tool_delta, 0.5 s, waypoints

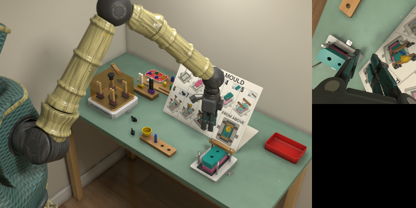R 221 1100 1311, 0 100 0, 39 0 92, 30. Base. Camera 1230, 0 60 80, 100 0 0

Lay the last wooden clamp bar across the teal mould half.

R613568488500501450500 B500500500
